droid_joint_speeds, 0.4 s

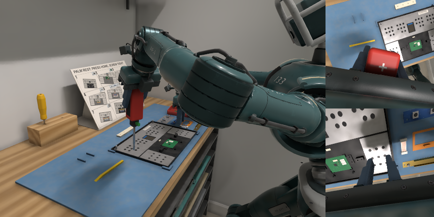R joints 83 34 -82 97 -96 94 -117, 475 -133 70, 1 0 -100, -1 -100 0, 27. L joints 118 54 -100 103 101 -74 19, 514 215 242, 38 -22 -90, -51 -86 0, 42. Torso joints 313. Base. Camera 165 786 458, 38 -86 -33, -91 -42 5

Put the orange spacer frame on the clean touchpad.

[-0.05, 0.62, 0.05, 0.17, 0.03, -0.03, -0.44, 0.76, 0.00, 0.00, 0.00, 0.00, 0.00, 0.00, 0.00, 0.71, 0.000, 0.000, 0.000, 0.000]
